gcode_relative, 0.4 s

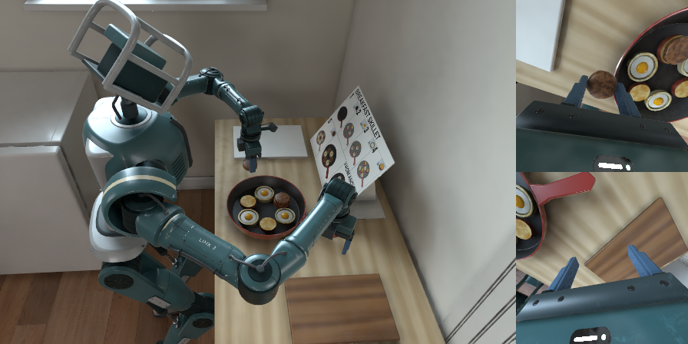R 520 -238 143, 1 1 -100, 81 -58 0, 90. L 364 167 89, 1 1 -100, 10 -100 -1, 51. Base. Camera 190 -853 1068, 14 70 -70, 99 -16 3

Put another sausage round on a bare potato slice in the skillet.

T2 G91 G1 X-16.2 Y-78.0 Z-4.6 A-0.6 B0.1 C16.6 S49.0
